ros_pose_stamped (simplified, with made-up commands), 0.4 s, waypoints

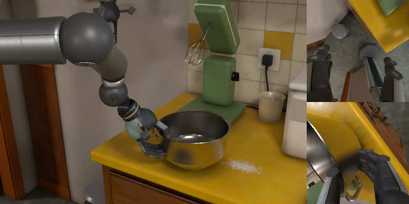R 599 -87 63, 57 5 -82, -82 -8 -57, 1, tips 0 -8 144, 23 8 146, 0 11 146, -23 6 146. L 503 311 285, 0 0 -100, 0 -100 0, 126, tips 0 76 145, 23 -74 147, 0 -74 147, -23 -74 147. Camera 384 -1066 618, 18 91 -38, 98 -20 -3
right_pose: {position: {x: 0.5993, y: -0.0875, z: 0.0629}, orientation: {x: -0.705, y: 0.643, z: -0.203, w: 0.222}}
right_gripper: {position: 0.0005}
right_thumb: {thumb_x: 0.0000, thumb_y: -0.0077, thumb_z: 0.1438}
right_index: {index_x: 0.0230, index_y: 0.0082, index_z: 0.1456}
right_middle: {middle_x: 0.0000, middle_y: 0.0105, middle_z: 0.1456}
right_ring: {ring_x: -0.0230, ring_y: 0.0064, ring_z: 0.1461}
left_pose: {position: {x: 0.5035, y: 0.3109, z: 0.2852}, orientation: {x: 1.000, y: 0.000, z: -0.001, w: 0.000}}
left_gripper: {position: 0.1261}
left_thumb: {thumb_x: 0.0000, thumb_y: 0.0757, thumb_z: 0.1449}
left_index: {index_x: 0.0230, index_y: -0.0741, index_z: 0.1465}
left_middle: {middle_x: 0.0000, middle_y: -0.0741, middle_z: 0.1465}
left_ring: {ring_x: -0.0230, ring_y: -0.0741, ring_z: 0.1465}

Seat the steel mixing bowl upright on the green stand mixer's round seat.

right_pose: {position: {x: 0.5989, y: -0.0882, z: 0.0754}, orientation: {x: -0.704, y: 0.642, z: -0.205, w: 0.224}}
right_gripper: {position: 0.0000}
right_thumb: {thumb_x: 0.0000, thumb_y: 0.0153, thumb_z: 0.1295}
right_index: {index_x: 0.0230, index_y: -0.0046, index_z: 0.1398}
right_middle: {middle_x: 0.0000, middle_y: -0.0002, middle_z: 0.1406}
right_ring: {ring_x: -0.0230, ring_y: -0.0084, ring_z: 0.1392}
left_pose: {position: {x: 0.5031, y: 0.3112, z: 0.2854}, orientation: {x: 1.000, y: 0.000, z: -0.001, w: 0.000}}
